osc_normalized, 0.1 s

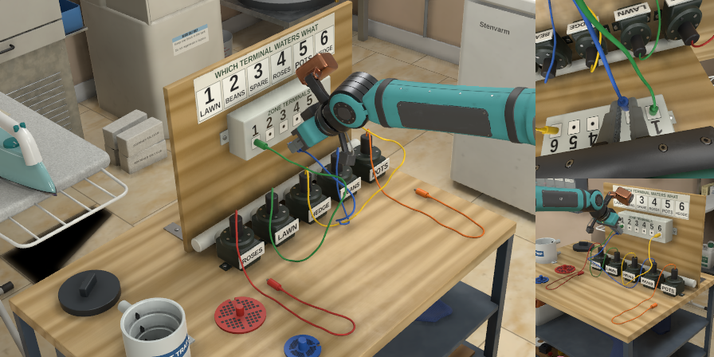R 722 -55 229, 69 -12 -71, 17 99 -1, 13. Camera -120 1182 1144, 50 -67 -55, -82 -57 -5

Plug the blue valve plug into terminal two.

[0.042, -0.004, -0.002, 0.000, 0.000, 0.000, 0.99]
